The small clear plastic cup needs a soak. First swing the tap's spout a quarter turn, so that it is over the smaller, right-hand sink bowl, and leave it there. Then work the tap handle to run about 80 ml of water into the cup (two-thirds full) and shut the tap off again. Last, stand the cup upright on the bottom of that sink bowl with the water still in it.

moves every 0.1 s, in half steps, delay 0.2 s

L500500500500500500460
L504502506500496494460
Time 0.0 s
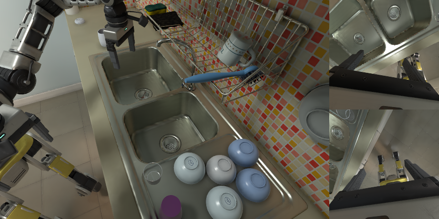C550 R422595290500600500467500406110e385551230 L459597394500600500467500405110e394557422

L510508518500490488464
L513512528501484480500
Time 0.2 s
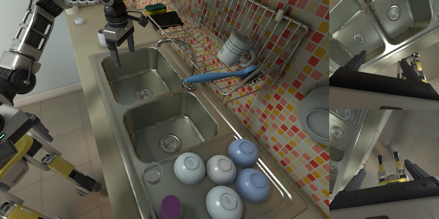C550 R422595290500600500467500406110e385551230 L460597394502600500468500405069e394557422

L517514538503480472500
L519514541503478468500
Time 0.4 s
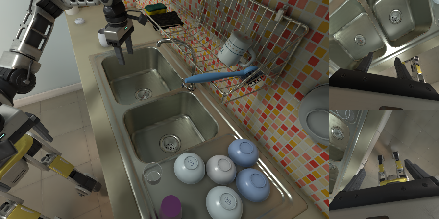C550 R422595290500600500467500406110e385551230 L461599397508600500474503404060e392560425

L521514541501478468500
L521514541501478470500
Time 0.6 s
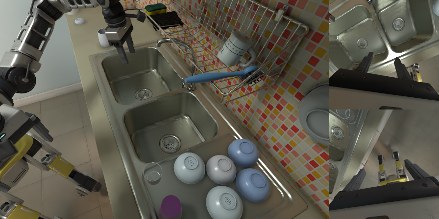C550 R422595290500600500467500406110e385551230 L463600402520598503482506402060e388565429

L519514543503478470500e461526519
L517514542503476470500e456512513
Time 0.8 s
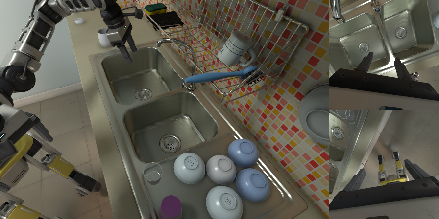C550 R422595291500600500467500406110e385551230 L465602406531595505491508401060e385569432

L517512542503476468500
L519512543503478468500
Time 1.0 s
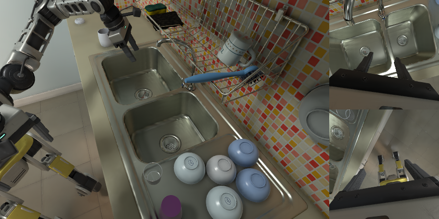C550 R422595290500600500467500406110e385551230 L467603410541591509501509400060e380571433

L517512542501478470500
L517510542501476470500
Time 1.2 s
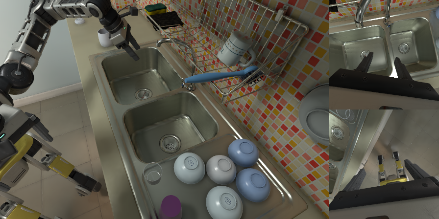C550 R422595290500600500467500406110e385551230 L469605415550585513510510401060e376571434

L517510542503476468500
L519512545503478468500
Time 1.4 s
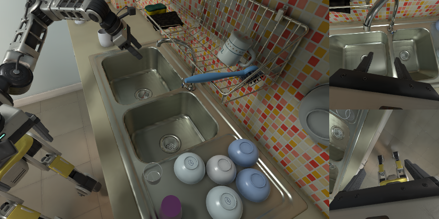C550 R422595291500600500467500406110e385551230 L471606420558579518520508402060e372571434

L523512547501478468500
L533510549501478470500
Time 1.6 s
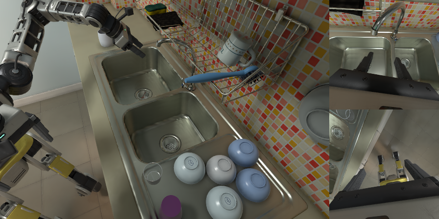C550 R422595290500600500467500406110e385551230 L473607424565572524529506404060e369571434

L545508551503480474500
L557508546502486482500
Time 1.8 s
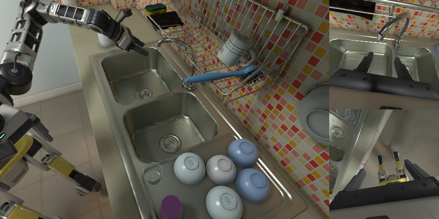C550 R422595290500600500467500406110e385551230 L476608430571564530537503407060e368572434

L563504534500492490500
L552500505
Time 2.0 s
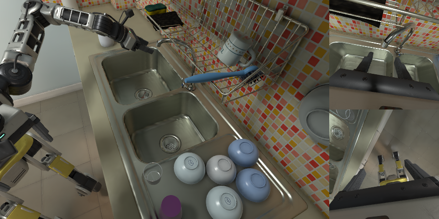C550 R422595290500600500467500406110e385551230 L482609435573559535542501409060e372574435

L529500473
L510500444
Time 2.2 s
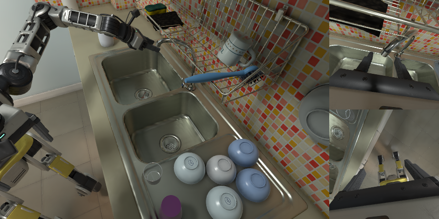C550 R422595291500600500467500406110e385551230 L488609436574558536544499410060e378577436

L500500424
L502498422
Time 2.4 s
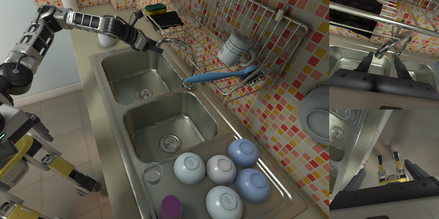C550 R422595291500600500467500406110e385551230 L489609431573558536544500410062e381579436

L504500436
L506502444
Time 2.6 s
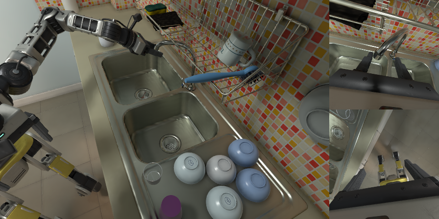C550 R422595291500600500467500406110e385551230 L489609423573557536544500410061e384581436

L506502440
L510502438
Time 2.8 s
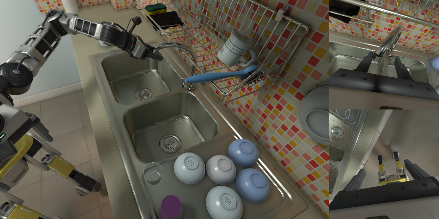C550 R422595291500600500467500406110e385551230 L489609417574557536544500410061e388584435

L516502440
L517502446
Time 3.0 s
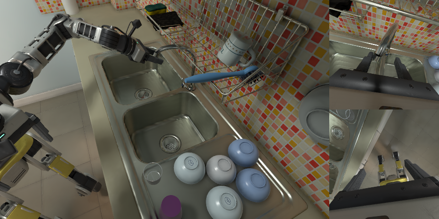C550 R422595290500600500467500406110e385551230 L490609410574557536544500410061e394590435

L519500453
L523500453
